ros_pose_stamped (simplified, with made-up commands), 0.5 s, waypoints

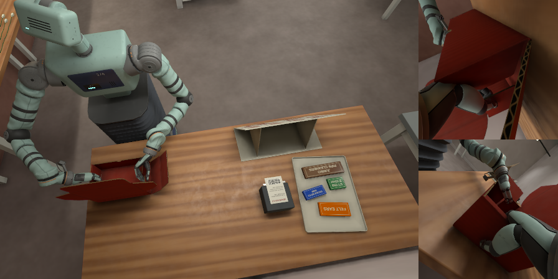R 452 -127 27, 0 16 -99, 8 98 16, 4, tips 12 33 103, 16 49 105, 3 50 105. L 497 116 59, 91 11 -40, -18 98 -12, 0, tips 13 -33 104, 17 -42 105, 4 -44 105. Base. Camera 822 406 1053, -43 3 -90, 16 99 -4
right_pose: {position: {x: 0.4522, y: -0.1269, z: 0.0275}, orientation: {x: -0.038, y: -0.996, z: -0.081, w: 0.002}}
right_gripper: {position: 0.0038}
right_thumb: {thumb_x: 0.0118, thumb_y: 0.0330, thumb_z: 0.1028}
right_index: {index_x: 0.0158, index_y: 0.0486, index_z: 0.1047}
right_middle: {middle_x: 0.0031, middle_y: 0.0502, middle_z: 0.1047}
left_pose: {position: {x: 0.4969, y: 0.1161, z: 0.0587}, orientation: {x: -0.109, y: 0.831, z: -0.003, w: 0.546}}
left_gripper: {position: 0.0000}
left_thumb: {thumb_x: 0.0128, thumb_y: -0.0332, thumb_z: 0.1041}
left_index: {index_x: 0.0169, index_y: -0.0422, index_z: 0.1048}
left_middle: {middle_x: 0.0039, middle_y: -0.0442, middle_z: 0.1053}
base: {forward: 0.0000, left: 0.0000, turn_left: 0.000}

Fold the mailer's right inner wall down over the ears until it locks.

right_pose: {position: {x: 0.4529, y: -0.1260, z: 0.0301}, orientation: {x: -0.038, y: -0.999, z: -0.018, w: 0.000}}
right_gripper: {position: 0.0000}
right_thumb: {thumb_x: 0.0162, thumb_y: 0.0567, thumb_z: 0.0908}
right_index: {index_x: 0.0169, index_y: 0.0304, index_z: 0.0967}
right_middle: {middle_x: 0.0041, middle_y: 0.0410, middle_z: 0.1006}
left_pose: {position: {x: 0.4990, y: 0.1175, z: 0.0539}, orientation: {x: -0.111, y: 0.824, z: -0.002, w: 0.556}}
left_thumb: {thumb_x: 0.0210, thumb_y: -0.0617, thumb_z: 0.0887}
left_index: {index_x: 0.0164, index_y: -0.0282, index_z: 0.0978}
left_middle: {middle_x: 0.0043, middle_y: -0.0300, middle_z: 0.0964}
base: {forward: 0.0001, left: -0.0002, turn_left: -0.001}
